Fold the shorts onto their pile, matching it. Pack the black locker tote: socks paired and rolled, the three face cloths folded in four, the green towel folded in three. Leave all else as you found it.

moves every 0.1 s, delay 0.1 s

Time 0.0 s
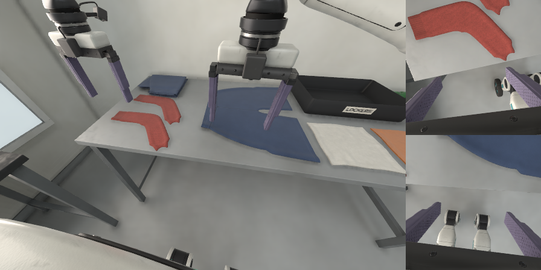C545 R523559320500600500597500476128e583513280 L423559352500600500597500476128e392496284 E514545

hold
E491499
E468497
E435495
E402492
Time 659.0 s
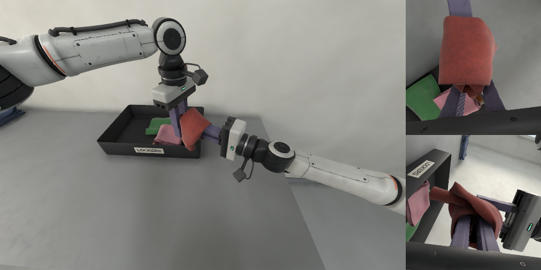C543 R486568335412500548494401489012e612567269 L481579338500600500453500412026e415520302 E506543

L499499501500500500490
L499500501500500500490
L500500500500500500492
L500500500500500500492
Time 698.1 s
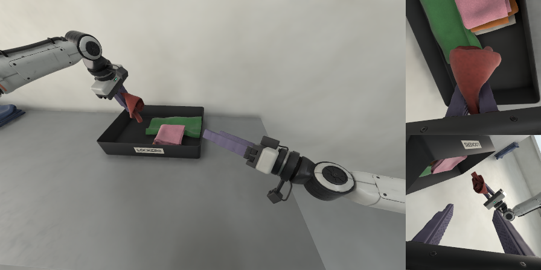C543 R508569324422509561445445438079e629549254 L417585384502594534482534408015e391529290 E506543

R511501494508501492500 L484509519507496498500
R511501495508501491500 L485509519507496498500
R510500495508501492500 L486510518506496498500
R510500495508500492500e505490491 L487510517505496498500e501504502
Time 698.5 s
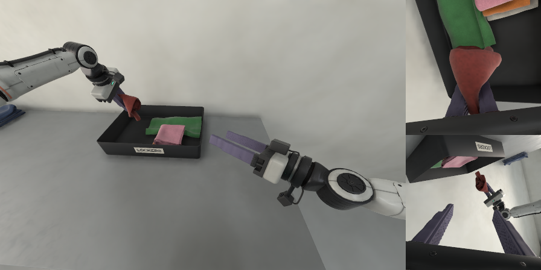C543 R513569322424511564438460433079e631545249 L410589392503591542488542410015e391533291 E506543

R510501495507500492500e504489491 L489510515505497499500
R509500495507501492500e505493490 L491510514505498499500
R509500496507501493500e504496490 L493512512505498499500
R509500496506501493500e503496490 L494512510504498499500
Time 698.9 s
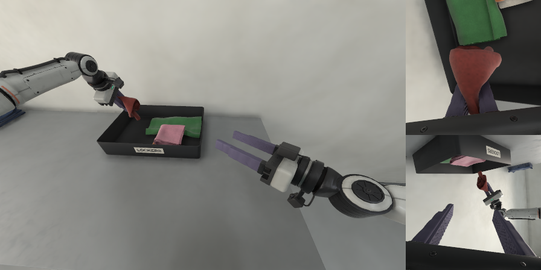C543 R517569320426512566433476430079e633542245 L406594398503588548492548413015e391535291 E506543

R508500496505501493500e504496490 L495512508503498499500
R507500496505500494500e503496491 L497514507503499499500
R506501497505500495500 L499517507
R506500497505500495500 L498518506503499499500
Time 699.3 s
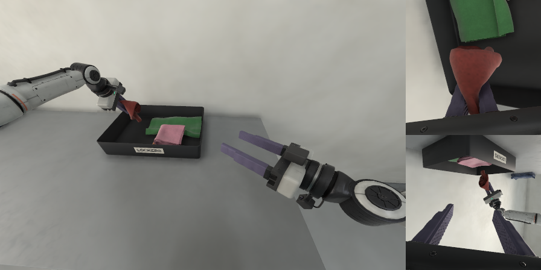C543 R520569319428514568431487429079e634540242 L404600401503586551494551414015e392537292 E506543

R506500498504500495500 L498518506
R505500499503500496500 L498519505502499500500
R504501499502500497500 L499518505502499500500
R503501499502500498500 L499515504
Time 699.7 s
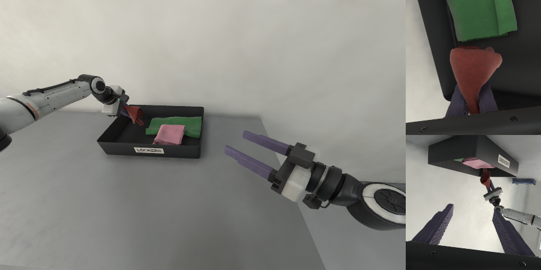C543 R523569318429515569430496428079e635540238 L403609403503584554495554416015e394543293 E506543

L499510503
R501500500 L500507502501500499500
hold
L499501500501500500500
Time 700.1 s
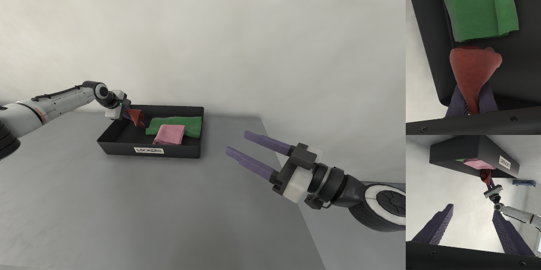C543 R523570317429515569430497428079e635540237 L403613404503584554495554416015e395545294 E506543

hold
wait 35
L500501500
L500503500501499500500
L500505499502499500500
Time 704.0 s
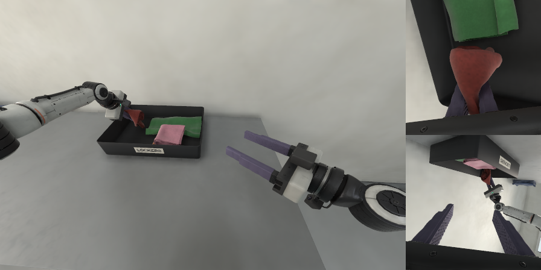C543 R523570318429515569430497428079e635540237 L403613404503584555495555416015e394545293 E506543

L499507498
L499509498502500499500
L500510498503500499500
L500509498503500500500
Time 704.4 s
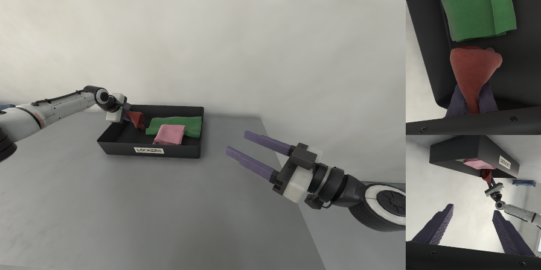C543 R523570318429515569430497428079e635540237 L403616403503582557496557418014e392547291 E506543

L500507498502499500500
L500506498502499500500
L499506497503500500500
L499506496503500499500
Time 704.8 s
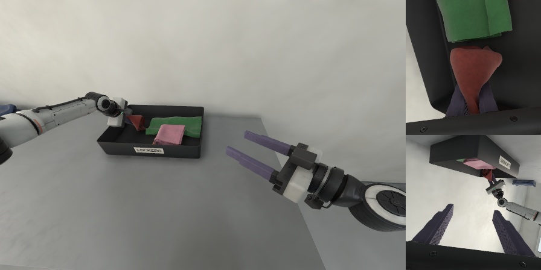C543 R523570318429515569430497428079e635540237 L403619403502581559496559419014e391548290 E506543

L499505495503500499500e492498493
L500505494503500500500
L500505494503500500500
L500505494
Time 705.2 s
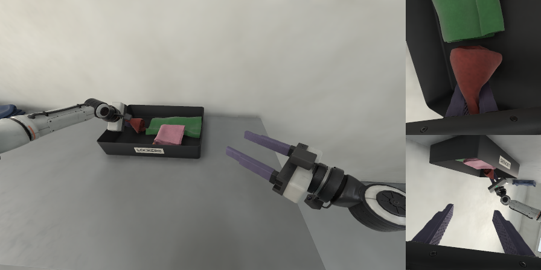C543 R523570318429515569430497428079e635540237 L402622400503578563496563422014e387548287 E506543

L500504494502500499500
L500503495503500499500
L500503496
L500503497501500500500
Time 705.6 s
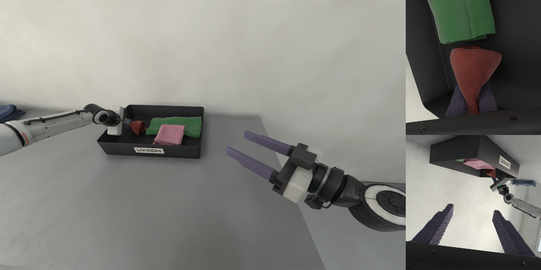C543 R523570318429515569430497428079e635540237 L402624398503576565497565424014e384549284 E506543

L500501498501500500514
L499500499501500500505
L500499499501500500511
L500498499
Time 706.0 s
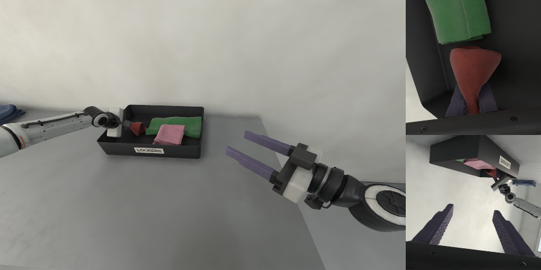C543 R523570318429515569430497428079e635540237 L402624397503575566496566425014e384549284 E506543

L499497499500500500514
L499497499
L500498499500500500518
L500498499
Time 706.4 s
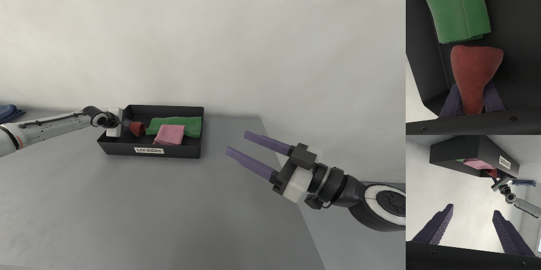C543 R523570318429515569430497428079e635540237 L402623396503575566496566425038e383548283 E506543

L500498498500500500506
L501498498
L500498499500500500506
L500498499
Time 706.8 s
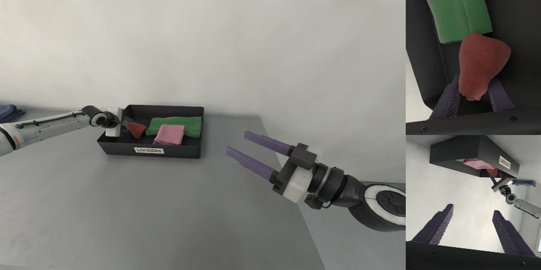C543 R523570318429515569430497428079e635540237 L402622396503575566496566425044e382548282 E506543

L500498499
hold
hold
L500500499
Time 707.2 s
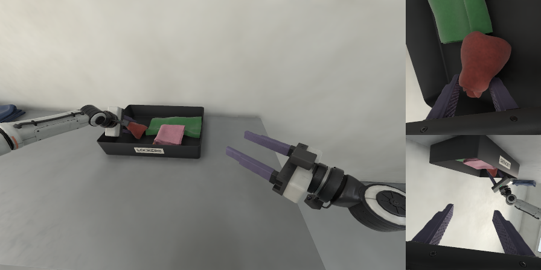C543 R523570318429515569430497428079e635540237 L402622395503575566496566425050e382548282 E506543

hold
L500500500
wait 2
L499500500
hold
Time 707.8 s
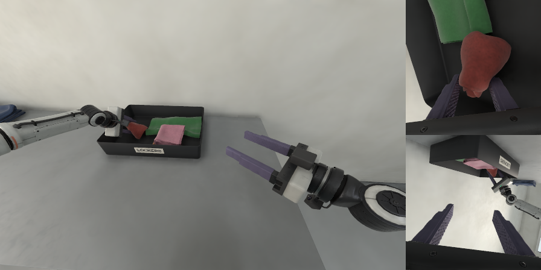C543 R523570318429515569430497428079e635540237 L402622395503575566496566425050e382548282 E506543

L497499500
L496499500
L495499499
L495499499500500500503
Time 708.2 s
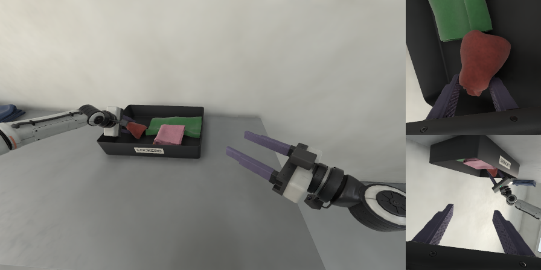C543 R523570318429515569430497428079e635540237 L401621395503575566496566425050e381547281 E506543

L495499500
L495499500
L495499499
L495498499
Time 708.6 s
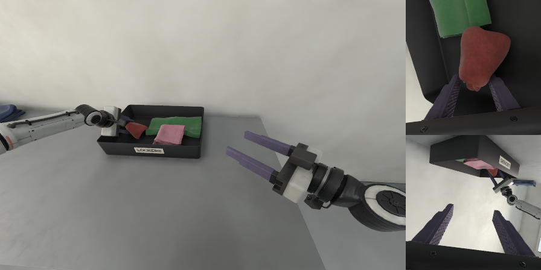C543 R523570318429515569430497428079e635540237 L398621395503575566496566425053e381547280 E506543

L496498499
L496498499
L496497498
L496496497499500500503
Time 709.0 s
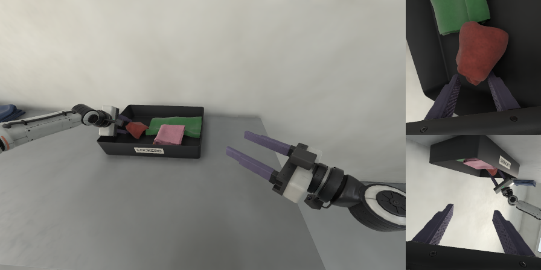C543 R523570318429515569430497428079e635540237 L397620394503575566496566425053e380547280 E506543

L497496496
L498496496499500500505
L498496496
L498495496499500500506
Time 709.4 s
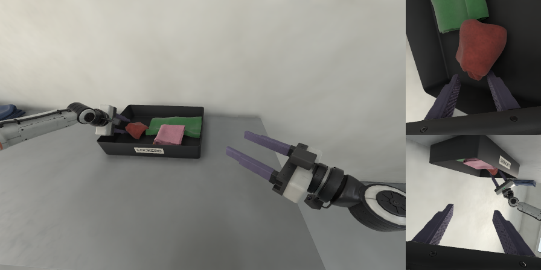C543 R523570318429515569430497428079e635540237 L395618392503576565496565424058e378546278 E506543

L499494496
L500494495499500500500
L500493494498500500500
L499492493498500500503
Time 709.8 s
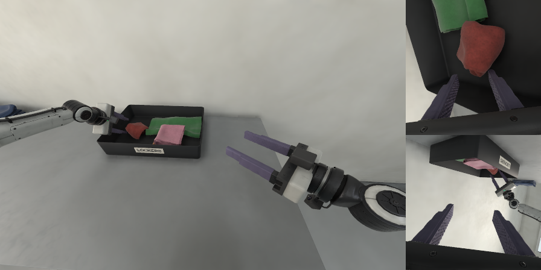C543 R523570318429515569430497428079e635540237 L395615390503577563496564423059e377545276 E506543

L500491493497500500500
L500490492497500500500
L501489493497500500500
L500489494497500500504
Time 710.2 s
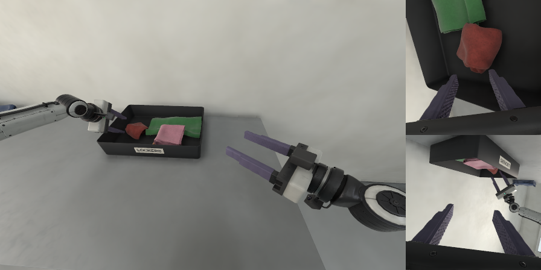C543 R523570318429515569430497428079e635540237 L395612387503579561496561421062e376543275 E506543

L500489494497500500500
L501489494496500500500
L502489496496500501500
L503488497495500501505
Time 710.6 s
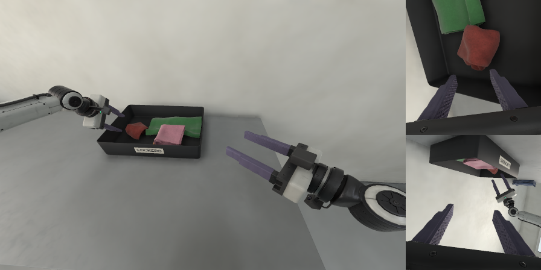C543 R523570318429515569430497428079e635540237 L395606385503582556496557418066e375541274 E506543

L504486496494500500500
L505485495494500500503e506490507
L507484496493500501500
L508484496492500501503
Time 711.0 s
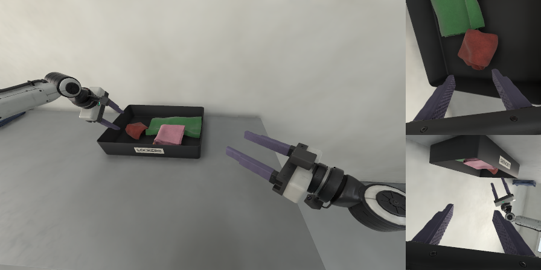C543 R523570318429515569430497428079e635540237 L398599383502588548496548412074e378537278 E506543

L508485497493500500500
L507487497493500500500
L506488497494500501500
L506490498495500501503
